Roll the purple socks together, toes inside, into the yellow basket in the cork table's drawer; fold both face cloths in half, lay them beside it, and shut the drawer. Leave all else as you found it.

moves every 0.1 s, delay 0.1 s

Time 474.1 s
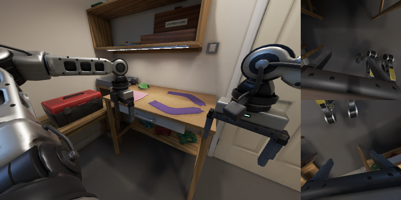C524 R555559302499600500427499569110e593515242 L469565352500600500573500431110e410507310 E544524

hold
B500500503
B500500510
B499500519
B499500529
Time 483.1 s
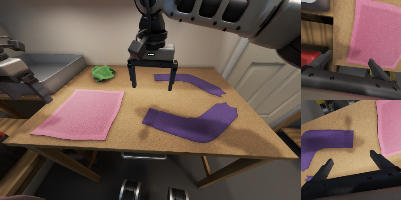C544 R497551322499600500400499508110e565508299 L399557307500600500600500492110e379500238 E505544

hold
hold
hold
hold
hold
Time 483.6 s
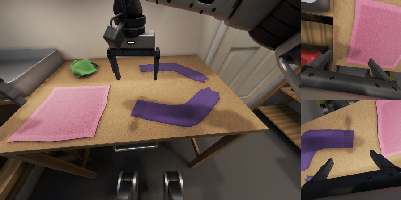C547 R489550321499600500400499499110e558507305 L392556298500600500600500501110e379499227 E500547

R503501501500502500493
R517504509500513500500
R532507518501525500493
R540508522501531501500
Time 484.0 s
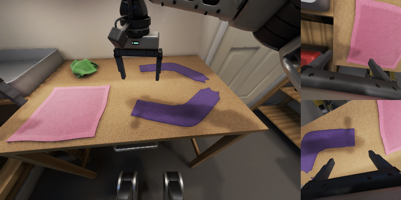C547 R494551324500600500401500512096e561507305 L392557298500600500600500501110e379499227 E500547

R540508522501532501493
R540508522500532501500
R540508522500532500493
R540508522501532500500
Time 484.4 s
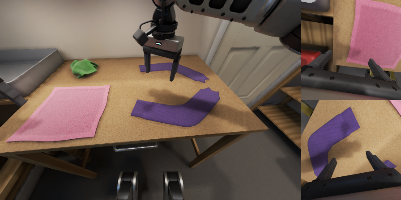C547 R511555334499600501417498556082e575509303 L392557298500600500600500501110e379499227 E500547

R540508522501532500493
R541509521501532500500
R541509521501531500493
R540508522501531500500e517501492
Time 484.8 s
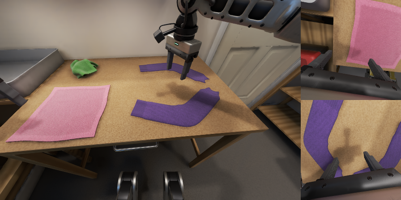C547 R528559343499600503452497588068e585512300 L392556298500600500600500501110e379499227 E500547

R540508522501532501493
R540508522501532501500
R541509522501531500493
R540508522501531500500
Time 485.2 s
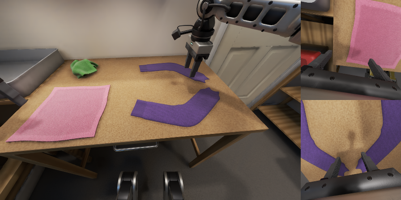C547 R545562353500600504497496600054e592513297 L392556298500600500600500501110e379499227 E500547

R537507520501529500500
R523505513500519500500
R508502505
R500500500
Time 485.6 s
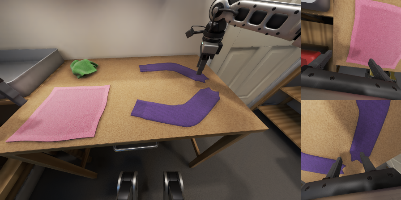C547 R558565360501600504531496595054e595515297 L392556298500600500600500501110e379499227 E500547

hold
hold
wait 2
L500501501500500499500
L499502502501500498500
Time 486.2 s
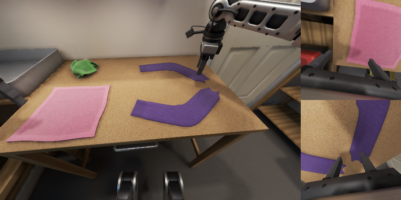C547 R557565359501600504531496595054e595515296 L392556298500600500600500501110e379499227 E500547

L499503504502500496500e495511499
L499503505503500494500e493516499
L500505507503500492500e492520500
L501507509503501491500e492522502
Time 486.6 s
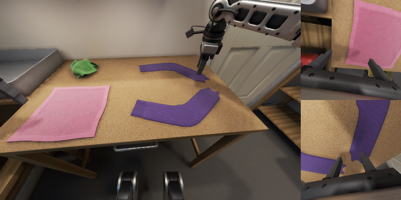C547 R557565359501600504531496595054e595515296 L392558300507600503600493501110e377503227 E500547

L502509512504502490500e491528504
L504510515505502489500e491532507
L507511517505503488500e492534509
L511512520505505487500e494534515
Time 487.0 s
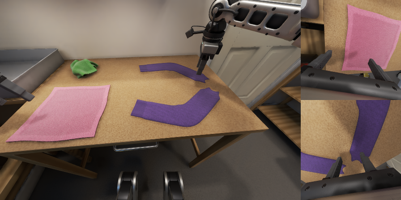C547 R557565359501600504531496595054e595515296 L393562305523597509597477498110e373514228 E500547

L515512524505506486500e495535520
L520511527505508486500
L526509530505510486500e501536531
L532508533506511487500e505531536
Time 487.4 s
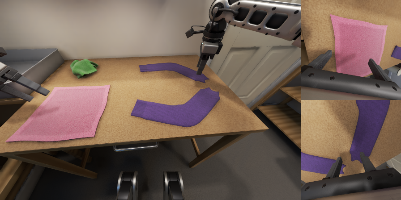C547 R557565360501600504531496595054e595515296 L400566316543589513590459485110e371529237 E500547

L537505535506513488500e510528541
L542502536507515490500e514524545
L547501537507517492500e518517547
L550500538509518495500e523512551
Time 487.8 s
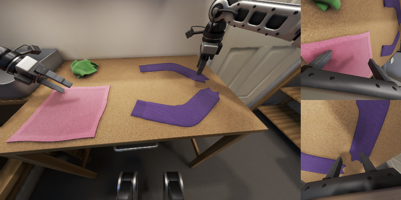C547 R557565359501600504531496595054e595515297 L417568331560580510576447463110e375542254 E500547

L553499538510520498500e528507551
L555499536511521501500e531499549
L556498535513521503500e534493547
L554499533514522506500e537490542
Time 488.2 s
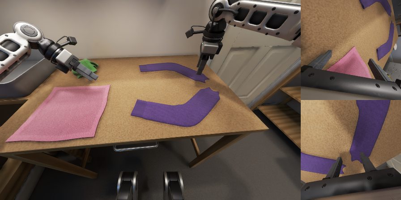C547 R557565359501600504531496595054e595515296 L439568347563578502560453435110e386545276 E500547

L552501531515522509500e541487541
L550501529517523511500e541483535
L546501527517523512500e542481530
L542499525517522513500e541480524
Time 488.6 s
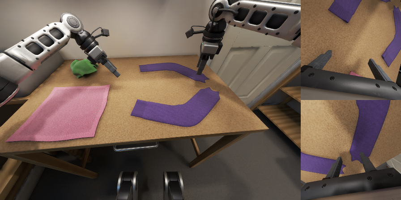C547 R557565359501600504531496595054e595515296 L461568360552586500538478410110e403539294 E500547

L538497522517521514500e540478521
L534494520517520515500e539480517
L530491518515519515500e538481511
L527490516514517514500e536481509
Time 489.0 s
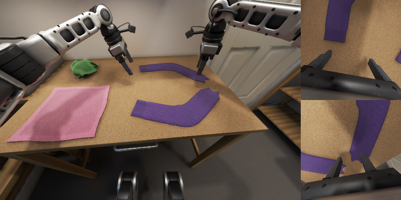C547 R557565360501600504531496595054e595516296 L477567370534594508509506401110e421531303 E500547

L523489514513515514500e530481504
L520487512512514513500e527482502
L516488510510512511500e525485502
L513490509509509510500
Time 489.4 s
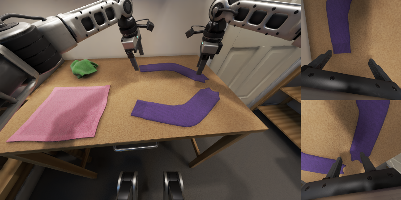C547 R557565360501600504531496595054e595515297 L487561376517596520484523404110e435522306 E500547

L510490507507507508500
L508493504505506506500
L505496503503503503500
L502498501502501501500
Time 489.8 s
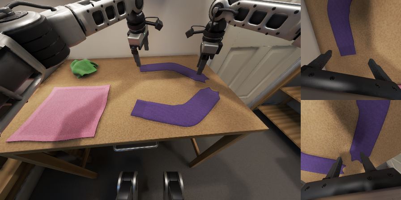C547 R557565359501600504531496595054e595515296 L491558378509596527471529409110e443518306 E500547

hold
L500500500500500500500
hold
L500500500500500500470
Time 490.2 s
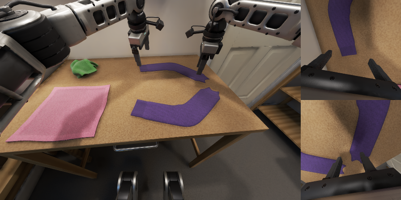C547 R557565359501600504531496595054e595515296 L491557378509596528471529409110e443518306 E500547

R501507501 L500511501498500501500
R502517504 L500528504495500502460
R502525505 L501540505494500502474
R501525505501500500500 L500539505494500502500
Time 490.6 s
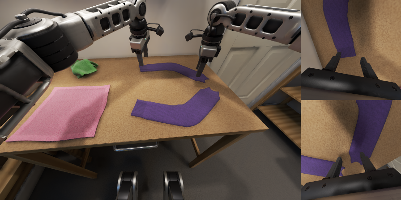C547 R558569361501600504531496595054e595517297 L491565379507597524470525408054e446520307 E500547

R501522503 L500532503496500501500
R501519502 L501525502
R500514500 L500516501
R500506500500500500460 L500506500500500500460
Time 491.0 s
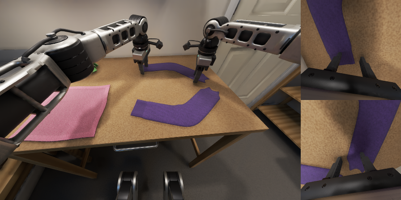C547 R558578362501600505531495595054e595521298 L491577381506598519470520407054e453527307 E500547

R500501500500500500460 L500505500500500500460
R500501501500500500460 L500504501500500500475
L500503500
R500502500
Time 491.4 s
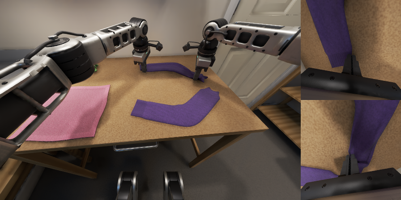C547 R558579362501600505531495595003e595522298 L491579381506598519470520407002e453528307 E500547

hold
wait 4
R502487491499498500500 L501487487499498501500e482489500
R504472482498496500500 L503472472498496501500
R504460477499495500500 L503461463498495501500
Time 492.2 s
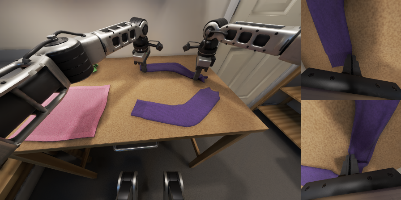C547 R559578360501600504530496595002e596521297 L491577379505598519471519406002e450527307 E500547

R504460476498494500500 L504460462498494501500
R505460476498494500500 L504459462498494501500
R505460476498495501500e510481486 L505459462497494501500
R505461476498495500500 L504459461497494502500e493474494
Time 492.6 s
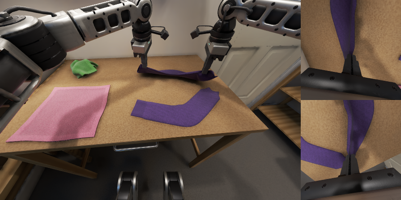C547 R561561351501600503522497598002e602514291 L493561363502598517478517404002e439518306 E500547

R505464477498494500500 L505460461498494502500
R505470475499494500500 L505467458498495501500
R505477472499495500500 L505476454497495500500
R506485468499496500500 L505485450496495500500e489485493
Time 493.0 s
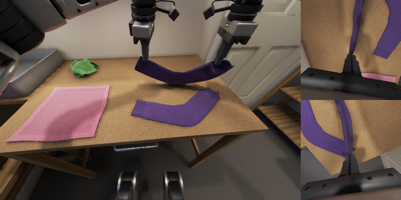C547 R563545340500600501514499599002e606508285 L495545347499599514486514402002e435509304 E500547

R506491466499496500500 L506491446496496500500e489481491
R507495465499496500500 L507495444496496499500e491484492
R507496465500497500500 L506496444496496499500e494489494
R507496466500497500500 L506495444495496499500e497492496
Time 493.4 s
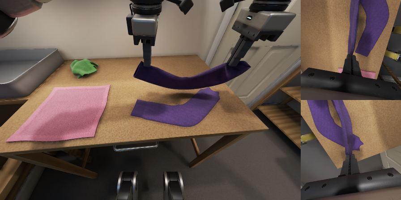C547 R566541326500600501508499600002e613508277 L498541324499599510492510401002e431502300 E500547

R507495466499496500500 L507495444495496499500e500490496
R506496465499496500500 L507495445496497499500
R506497466499496500500 L507496445496497500500
R506500471500496500500 L506498451496496500500
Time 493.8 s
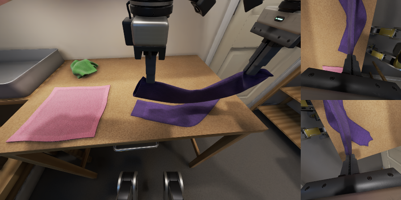C547 R569539311500600501502499600002e620510268 L501539301500600505498505400002e430498298 E500547

R504504479500496500500 L504502460496496499500
R500512493499496500500 L501512480497496499500
R497520507499496500500 L497522501499496500500e495508503
R494527518499496500500 L495528517499495500500e490513504
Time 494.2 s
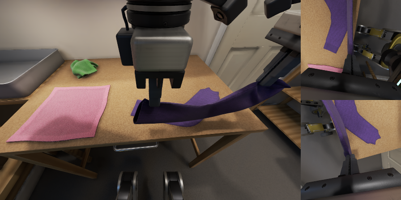C547 R570541303500600501496499600003e624513263 L503540285500600500503500400002e432496298 E500547

R493529524500495500500 L493530523499495500500
R492530527501494500500 L492530526500495500500
R492529528501494501500e493502515 L492529528501494500500
R492529528500494501500 L492528528501493500500
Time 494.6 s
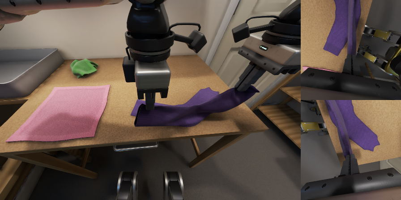C547 R567553312500600500489500599003e622515268 L500553293500600499510499401002e428503300 E500547

R492528528500494500500 L492528528500494500500
R492527527500493500500 L492527528500494500500
R492525526501493500500 L492526527500494500500e492522504
R493523525501495500500 L493523525501494499500e494520503
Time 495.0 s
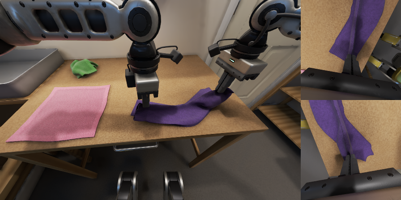C547 R564565323500600500480500598003e617517276 L496565305500600499520499402002e424511301 E500547

R493521524501496500500 L493521524501495500500e494513501
R493519523501496500500 L493518523500496500500
R494517521500496500528 L494516521500496500528
R496511514500497500500 L496511514
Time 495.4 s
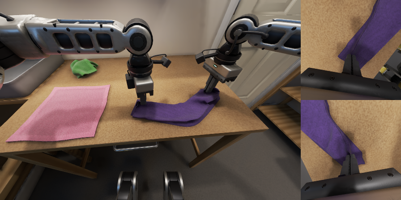C547 R561574334500600500473500596003e612520283 L493574316500600499527499404002e422517302 E500547

hold
hold
hold
L500500500
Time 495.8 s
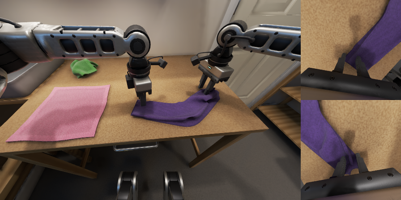C547 R560577337500600500471500596031e610521286 L492577319500600500529500404030e422519303 E500547

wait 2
R500488500 L500476500
R501477500500502500505 L499454501
R502477499499510500500 L496447503501500500500
R504485499499519501511 L489455507502500500503
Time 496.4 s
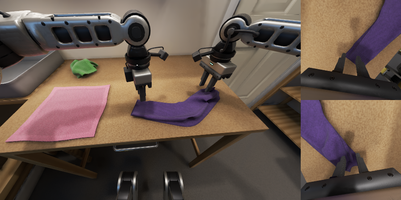C547 R560572337500600501472500596032e610519285 L492567320500600500529500404030e422515302 E500547

R506490499498526501500 L475470517505500501500e483484489
R509492499498529500507 L462483526508499501506
R510494499498531500500 L455492531510500501500
R511496499498531500507e504496494 L453495533511500501500
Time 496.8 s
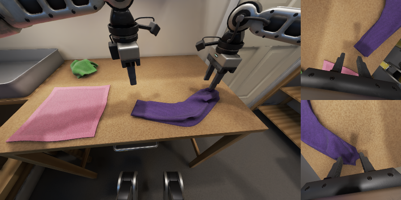C547 R562567337499600498506502600050e611517284 L482553326500600507529507405036e415509297 E500547

R511497498498531501500e504496494 L452495533511500502500
R509497499498531501507e504498495 L451494533511500502505
R509498499498531500500e504499495 L452494533511500501500
R508499499498529500500 L452494533511500501503
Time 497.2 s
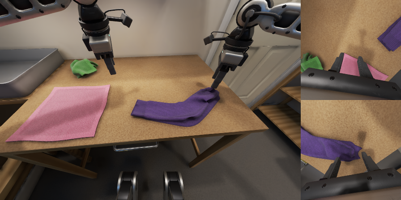C547 R567565336497600496550505586064e612516282 L461551340498597523529522407041e402511290 E500547

R506499499499518500500 L452494533511500501500
L453494533511500501503
L452494533511500501500e484505485
R499500500500500500500 L452494533511500502500e486504486
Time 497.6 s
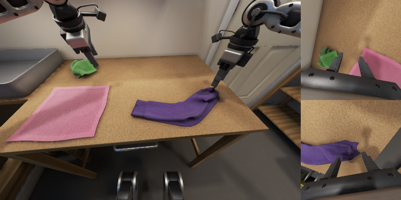C547 R569565336495600495572507569064e614516280 L440548354497593538528537412047e393514283 E500547

L452493532511500502500e489504489
L453494532511500501505
L452493533511500501500
L452493533511500501503
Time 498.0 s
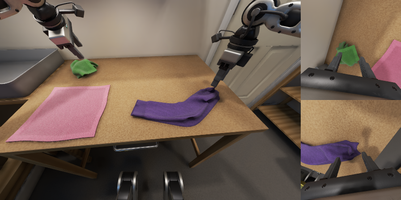C547 R569565336495600495572507569064e614516280 L420546367495585552527551418052e388516278 E500547

L453493532511500501500
L456494530511499501500
L472496519507499501500
L491498507
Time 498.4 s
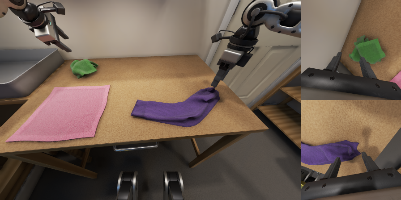C547 R569565336495600495572507569064e614516280 L399543381493576564526564427055e387519277 E500547

L501499501501500500500
hold
hold
R499514502500500500503
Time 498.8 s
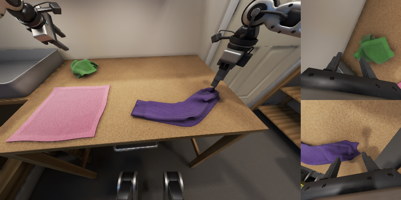C547 R569565336495600495572507569064e614516280 L397542383493574566526566429055e387520278 E500547

R498527503
R497530502
R498524501
R499519501
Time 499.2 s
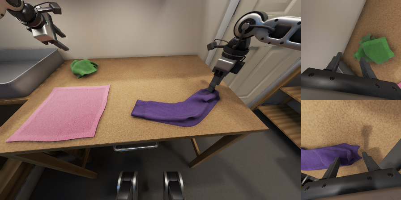C547 R568575337495600495572507569067e613520282 L397542382493574566526566429055e387520278 E500547

R500515501
R500508500
R499503499500500500460
R497503496499500500460
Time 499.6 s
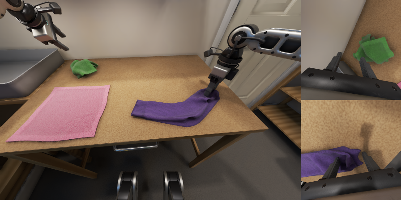C547 R568579337496600496572506569067e614521282 L397542382493574566526566429055e387520278 E500547

R494503493499500500460 L500500500
R494503493500500500490
R493504492500500500490
R495504494500500500491
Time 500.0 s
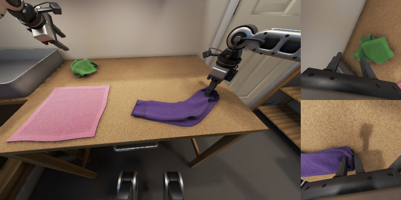C547 R566579335495600496572506569019e614521282 L397542382493574566526566429055e387520278 E500547

R497504497499500500493
R499504498499500500495
hold
hold
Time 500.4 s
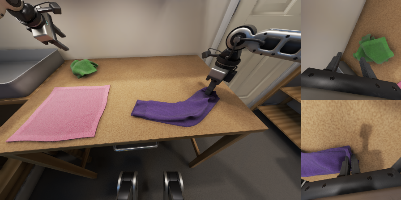C547 R565579334495600496572506569006e614521282 L397542382493574566526566429055e387520278 E500547

hold
R498491497501500498500
R495479494504500495490
R494475493509500490500e498483498
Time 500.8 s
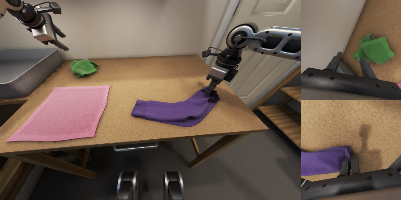C547 R564576333497600497572504569005e614521281 L397542382493575566526566429055e387520277 E500547

R494480493513500486500
R493485491516500483500
R491489490517500482500
R491494490518500481500
